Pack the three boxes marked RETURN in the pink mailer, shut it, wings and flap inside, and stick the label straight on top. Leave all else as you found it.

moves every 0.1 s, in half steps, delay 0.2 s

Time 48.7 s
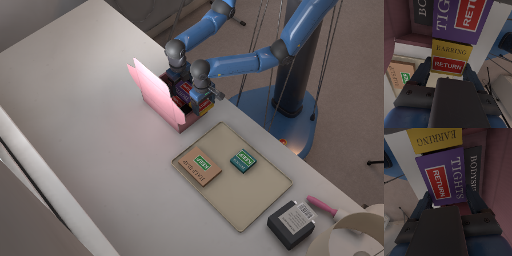C557 R457838521500600500425500434078e507790583 L481839495500600500575500566074e558784516

R427510522 L427510522500502500500
R439524518 L439522518
R465542510 L465540510
R488554503 L490554503
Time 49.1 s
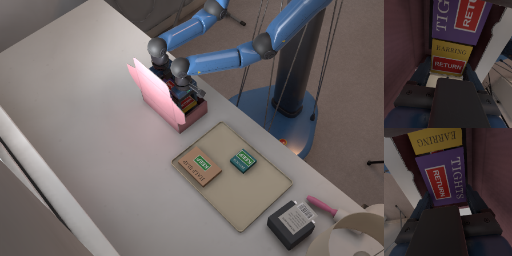C557 R441841526500600500425500434078e499787581 L464841499501600500575499566074e542774515

R502552502 L504554500
R504542500 L504544500
R504532500 L502534500
R502524500500500500510 L500524500500500502510
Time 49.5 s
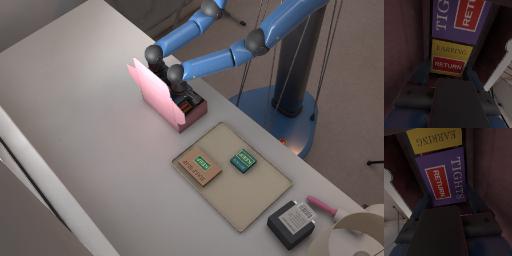C557 R440853527500600500425500434078e498786581 L463853500501600500575499566074e538770515

R500514500 L500514500
hold
L500500500
hold
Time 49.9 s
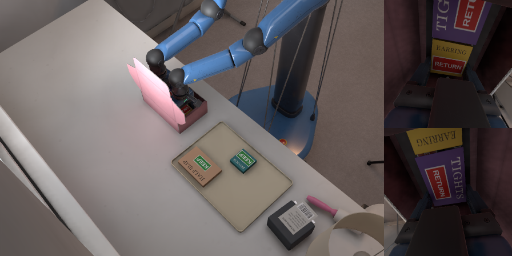C557 R440856527500600500425500434085e498786580 L463856500500600500575500566079e537769514

hold
R500494500 L500494500
R500468500 L500468500
R500440502 L502440500
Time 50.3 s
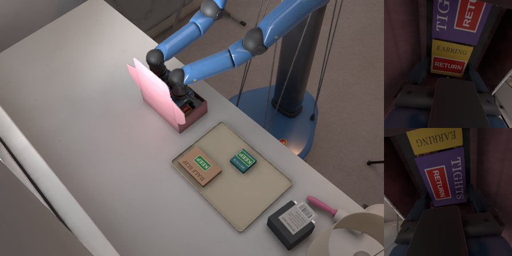C557 R440856526500600500425500434088e498786580 L463856500500600500575500566084e537769514

R500418502 L502418500
R498410504498500498500 L506410496
R479416521492500493500 L519416477506500506500
R458430541485500487500 L533428454515500511500
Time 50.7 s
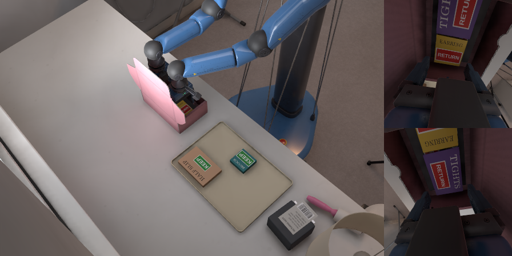C557 R440839527500600499425500434088e498787581 L463839499499600500575501566084e542774515

R441444558481500483500 L548442433521500517500
R430452566477500479460 L555452420525500520460
R426456569477500477460 L559458416527500520460
R426456563477500479460 L551458417525500519460
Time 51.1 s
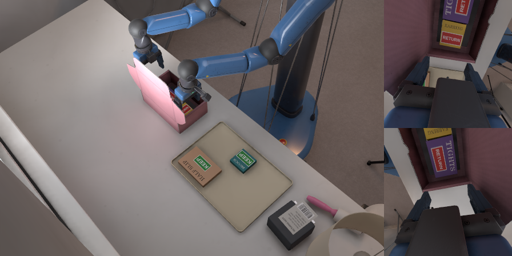C557 R428826538513598485425500434088e489784585 L473826486487598514575500566084e554780508

R426462529483500485500 L517462423517500515500
R425470493489500491460 L480470429511500509460
R434478468496500496472 L458480438
R448486461 L455486453
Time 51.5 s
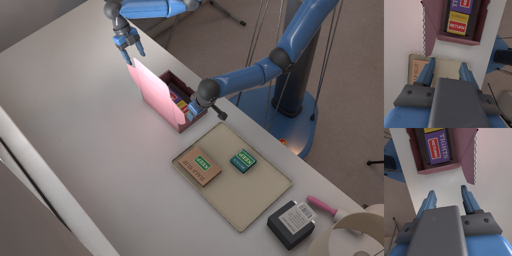C557 R411818545525593472425500434045e471774587 L477818469475593528575500566044e556778497

R472494474 L472492474
R494496492
hold
L502496504
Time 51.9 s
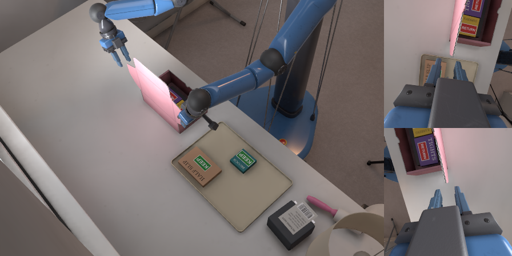C557 R404816539525593472425501434032e464767583 L471816462476593529575499566032e550772492

hold
hold
hold
hold
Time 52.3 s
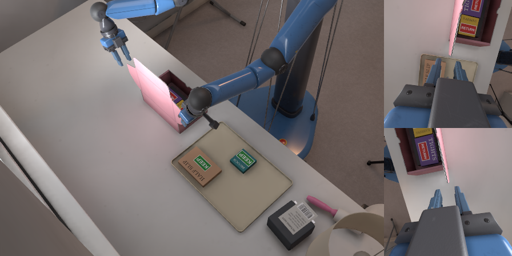C557 R404816540525593472425500434032e465767584 L471816463476593528575500566032e550772492

R513498487500500500494 L489498515500500500494
R524496472 L478496529
R530496464 L472494536
R528496462 L470494536500498502500
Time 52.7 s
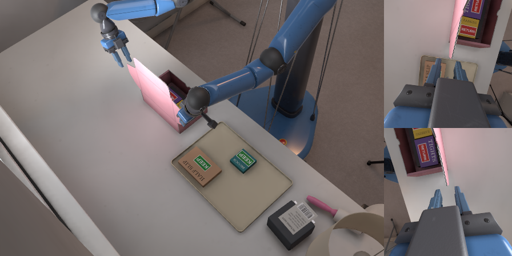C557 R407816537525593472425500434031e466768582 L468816466476593528575500566027e549772493

R528498462500498500500 L470496536
R524496468 L476498532500498500500
R515496481 L485498519
hold
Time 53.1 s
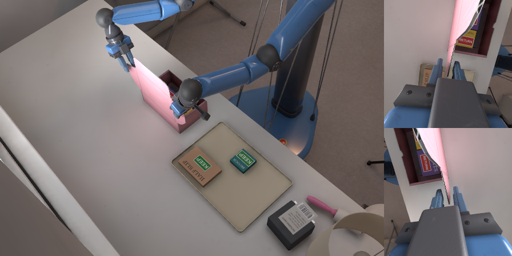C557 R412815529525593472426500433026e470770579 L462815473475593528574500567026e546771496

hold
R500500502500500500474 L502500500500500500474
hold
hold
hold
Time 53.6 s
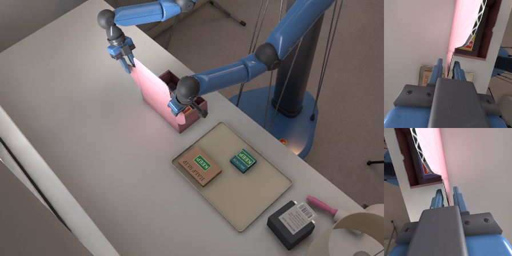C557 R413815528525593472426500433026e470770579 L462815474475593528574500567026e545771497

hold
hold
R500498500500502500500 L500498500500498500500
R504498502498512500500 L502498502500490502500
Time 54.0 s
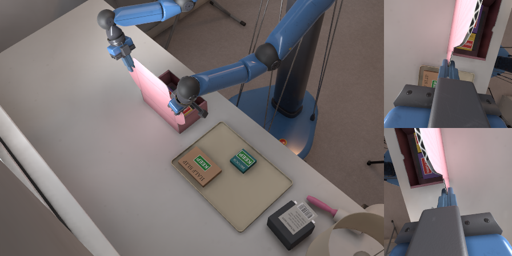C557 R413815528525593472426500433002e470770579 L462815474475593528574500567002e545771497

R508500504496522502500 L506500506498480502500
R512500507496528502500 L509500511498472504500
R515500509496532502500 L511500513498466504500
R515500509494536502500 L511500513498464506500
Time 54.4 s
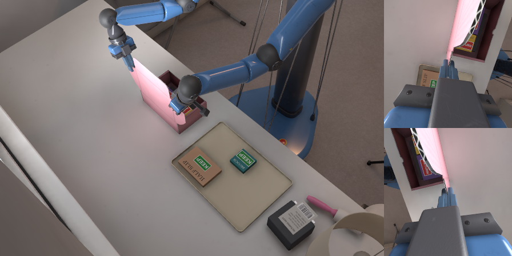C557 R414815529521593469419498442002e474775582 L462815475471593524567501574002e549775500

R514500507494536502500 L509500513498464506500
R514500507494536502500 L509500513498464506500
R516502507492536502500 L509502515498464508500
R516502507492536504500 L509502515496464508500
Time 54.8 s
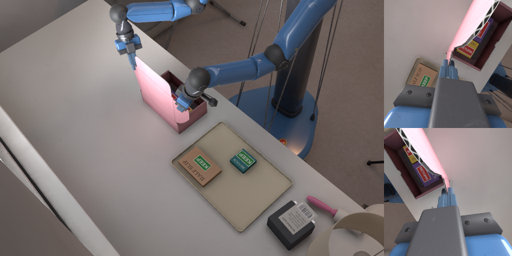C557 R417815531509592461406495466002e483782586 L465815478462592513544505589002e557781506

R518502507490534505500 L509502517496466508500
R518502505490534503500 L509504517499466510500
R518504505490534503500 L509504517499466510500
R516504505490534503500 L507504518499466510500
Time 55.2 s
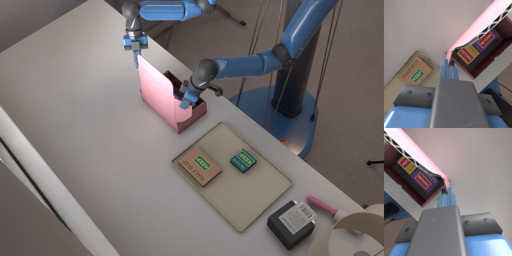C557 R420816532494589455401490493002e494788591 L467816481455589500518510598002e565787512

R516504503490534503500 L505504516499466510500
R516504503488534503500 L505504516499466512500
R518506503488534503500 L505506518499466512500
R518506503488532501500 L505506518501468512500
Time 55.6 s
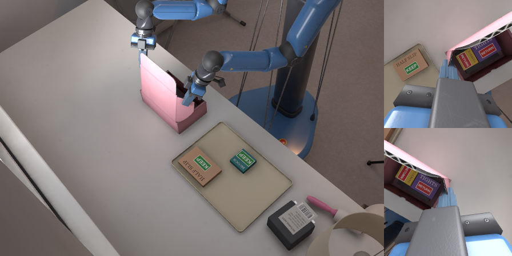C557 R424816533480585452403488520002e506792596 L468816484450585485491512599002e571790518

R518506503486532501500 L505506516501468514500
R518506503486532503500 L503508516501468514500
R516506501486532503500 L503508516501468514500
R516508501484530501500 L503508518501468516500
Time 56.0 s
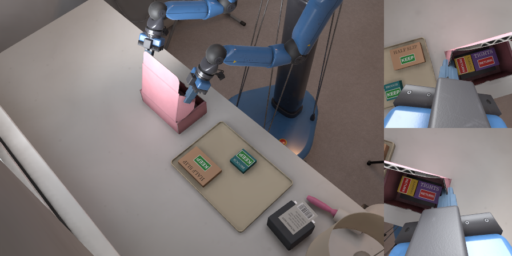C557 R428818534466580450411490545002e517794601 L469818488447580471465510593002e576791522

R516508501482530501500 L503510518501470516500
R516508501482530503500 L505510518501470518500
R518510501480528503500 L505510516499470520500
R518514505478526507500 L507514518495474522500
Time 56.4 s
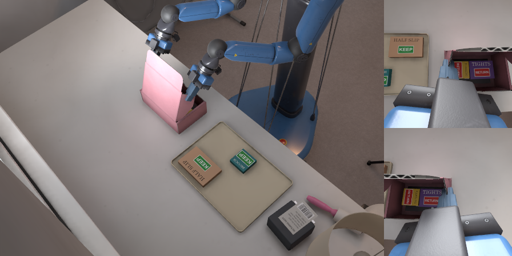C557 R431820535452573451425496566002e526794606 L470820491446573458442504582002e580792525

R518518507477522511500 L509520517491480525500
R519522509475510518500 L513524517485488525500
R519526513477502523500 L517526515480498525500
R517524513483498523500 L517524513479504521500
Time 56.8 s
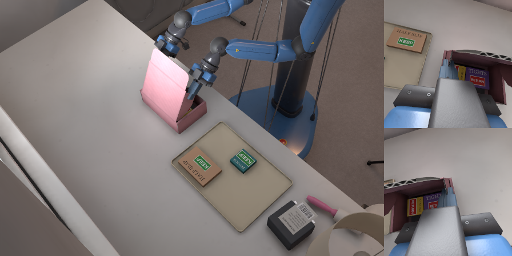C557 R435823536439560449438504579002e537793614 L471823495443560444429496570002e586793527

R511518511487496521500 L513520509483504515500
R504512508 L504512506491502509500
R500504502
hold
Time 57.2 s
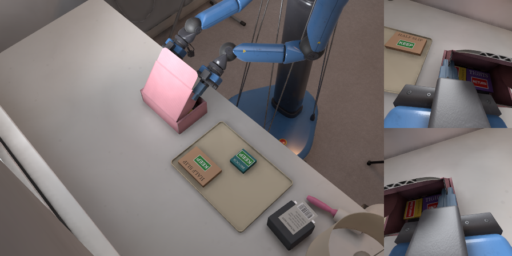C557 R438828538431543441437504577002e543792618 L475828497434543438430496571002e592794527

hold
L500500500
hold
hold
hold
L500500500500500500522
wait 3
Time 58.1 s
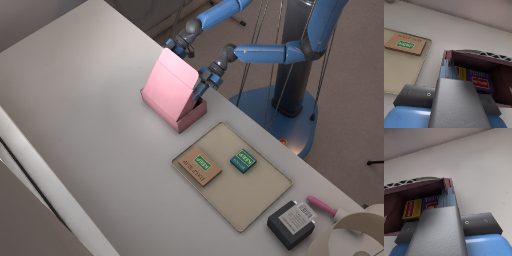C557 R438828538431542441436504577002e543792618 L475828497434542438430496571002e592794527

R500500500500500502500
hold
L502498500
L515490513500502500500
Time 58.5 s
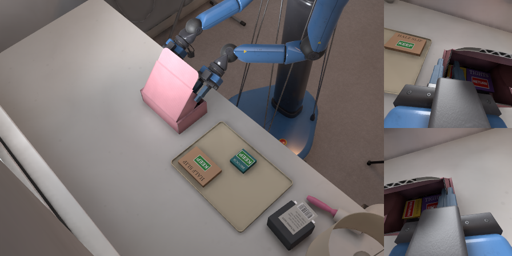C557 R438828538431542441436504577002e543792618 L475828498434542438430496571024e592794527

L532480528498504500508
L537476522488522507500
L534478502477544515500
L529480490471554518500
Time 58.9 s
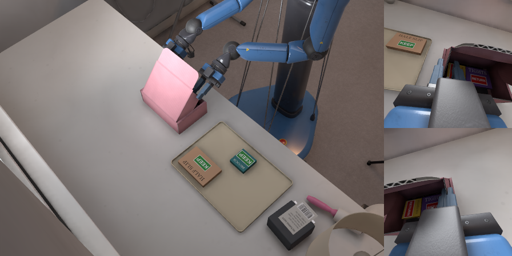C557 R438828538431542441436504577002e543792618 L479825501431541440433497574024e601794526

L527480488469554518500
L523478489467552518500
L518478493467552516500
L512474497467550518500
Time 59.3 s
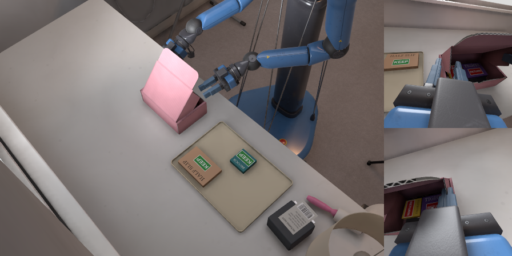C557 R438828538431542441436503577002e543792618 L485820499409520465466509594032e618792530

L506468500465552518500
L498464502465554520500
L494468508465558518500
L493470510465562518500
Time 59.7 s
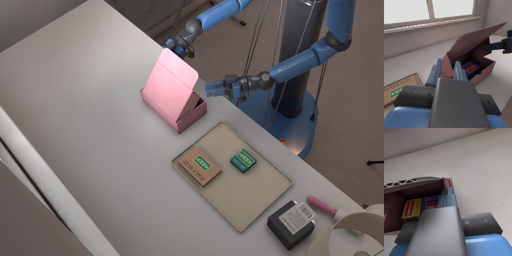C557 R438828538431542441436503577002e543792618 L488815499400502500501533595032e613793535

L493472508467566516500
L491472509469568514500
L485476517473566512500
L478478525478560507500
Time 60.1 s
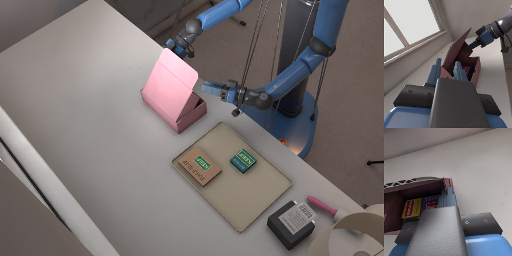C557 R438828538431542441436503577002e543792618 L486808500411496546535557574032e594794523

L470486536486540505500
L465494542494516502468
L476498534
L491498513
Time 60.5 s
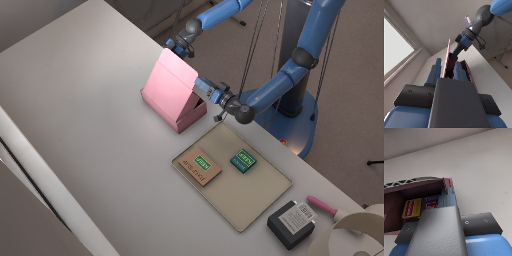C557 R438828538431542441436503577002e543792618 L481805506433500574554568549032e581791512

hold
hold
L500498500
R500500500500500498522
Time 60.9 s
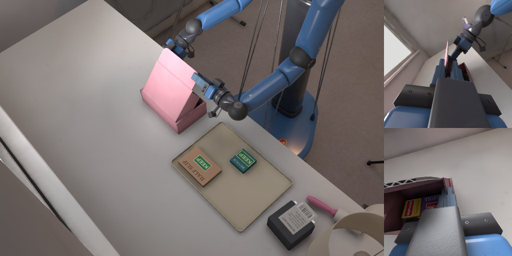C557 R438828538431542441436503577002e543792618 L479805509433500574554569549005e580791513

hold
hold
hold
R500498500500500500500
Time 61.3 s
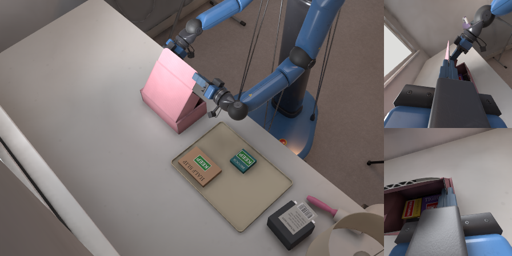C557 R438828538431542441436504577012e543792618 L478805509433500574554569548002e580791513

hold
hold
hold
R519488517
R532478534498502494500
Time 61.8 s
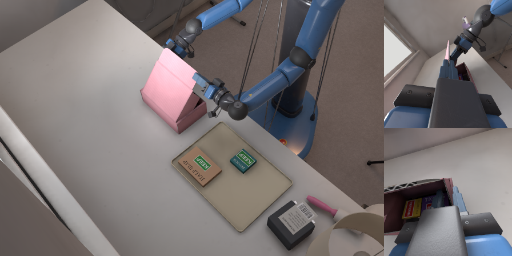C557 R438828538431542441436504577024e543792618 L478805509433500574554569548002e580791513

R520480539493512478500
R500484534488524461500
R486490529485530453500
R480494527485532451500 L500502500500500502500
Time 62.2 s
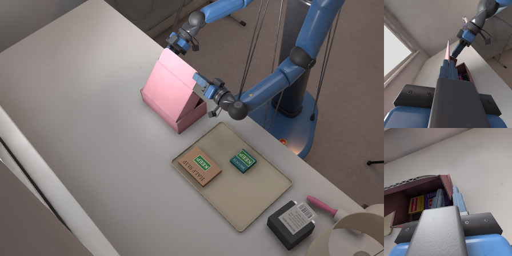C557 R442824546433550445445518582024e549790620 L479805509433500574554569548002e580791513

R478494527485536453500 L504508504489500515500
R480494527487538455500 L508516506476500530500
R480494525489538455500 L508522507464500540500
R479494523489540457540 L508526507457500549500
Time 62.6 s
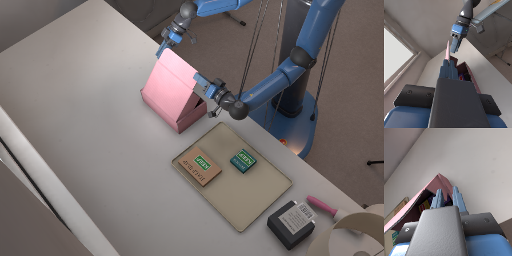C557 R437822552442568455479541589024e542792614 L480806510433500574546578541002e581792514

R479494521493544456540 L506530508455500553500
R479494517495544456540 L506530506453500553500
R480494505497544458540 L502530502453500553500
R484494493501542458540 L500530500453500553500
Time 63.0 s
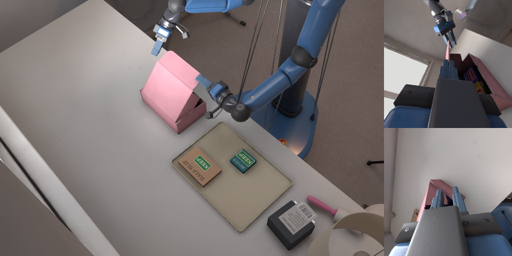C557 R433821557454583467523546586026e530794608 L482813511433500575513599511002e582792514

R491494481505540456540 L498530498453500553500
R498494470509540455500 L494530494453500553500
R515496455510534461500 L489528491453500553500
R533496444510526469500 L489526489455500553500
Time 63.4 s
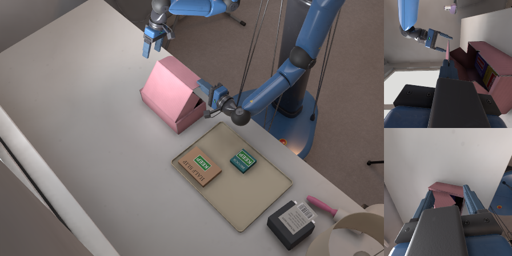C557 R430820553476595482561529573081e511793598 L481819511433500575474594477002e580791512

R552498433507514484500 L489520491461500546500
R565498424 L492514493468500536500
R571498422 L498508496481500521500
R571498423
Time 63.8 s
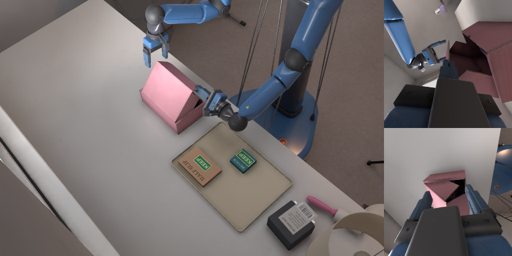C557 R441819538488599490573516566081e506791591 L478824509434500575447570453002e575789508

R568500428
R558504432498500498492
R537518452
R515528475 L500498500498500502511
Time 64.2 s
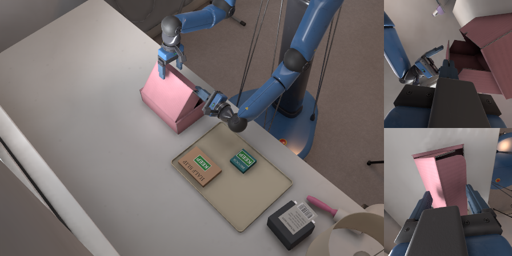C557 R455820522488599490573516566081e510791586 L478825509433500575445567451002e574789508

R504522494500500500500
hold
hold
L500500500500500500500
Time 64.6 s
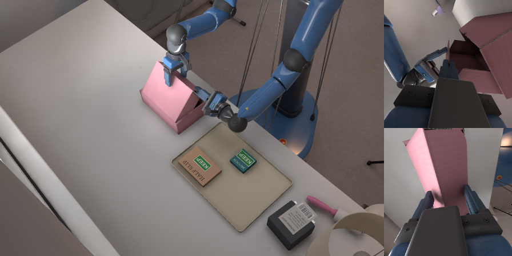C557 R457824519488599490574516566073e510791586 L478825508433500574445567450012e574789508

hold
L504500496
L521498479502500496500
L538498460
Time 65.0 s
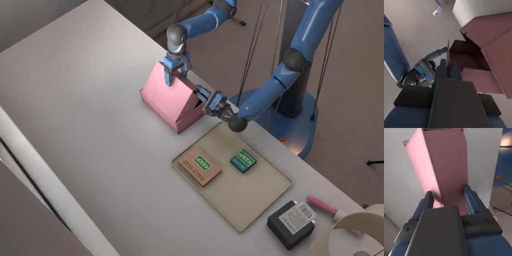C557 R458824519488599490574516566073e510791586 L479825508433500574445567450013e575789508

L531506454490502505500
L512516459473504518500
L488526471458506529500
R496502498 L471534480446508535500
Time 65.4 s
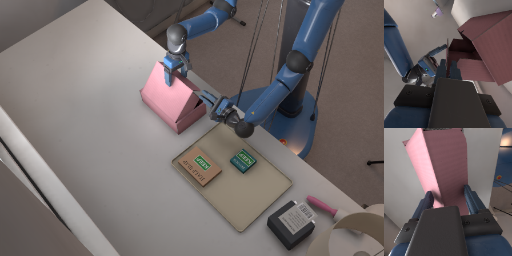C557 R458824519488599490574516566073e510791586 L485826499434504575441560445013e575788505

L463534484442508540500
L463532484444506537500
L473530490456504529500
L482528495471504518500
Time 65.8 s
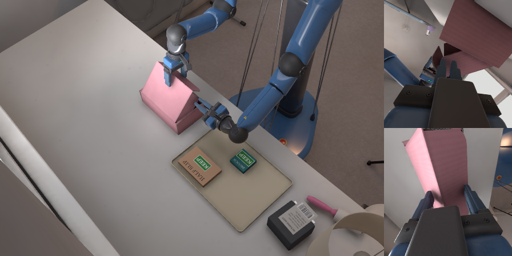C557 R457824519488599490574516566073e510791586 L478833495435516574427515433013e567784498

L488530501487502509500
R498502500498500502493 L490528505
R500508500494500506500 L494516504
R500512500491500511500
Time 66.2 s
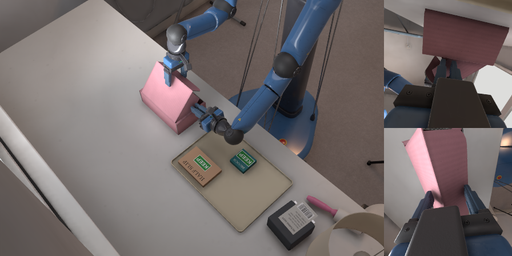C557 R457824519488599489573516566073e510791586 L474839495435520573425500433013e561780494

R500514500487500513500 L502510502
R498512498487500515500
R498512500487500515495
R498512500487500515496
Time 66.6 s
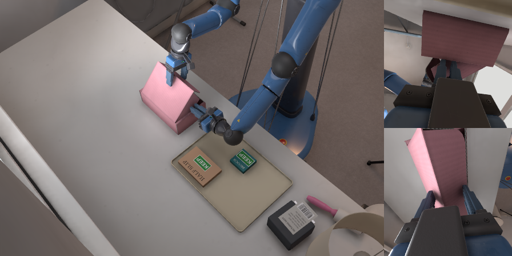C557 R458826520479596481572528564066e515793592 L474839495435519573425499433013e560779494

R498514500489500515500
R498512498489500513500
R498508498493500508500
hold
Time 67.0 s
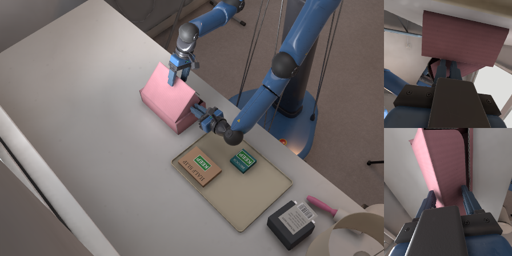C557 R458828520469591473568541561062e520794599 L475839495435519573425499433013e560779494

R496502498
hold
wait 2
R494514496
R492524496500502500500 L498512502
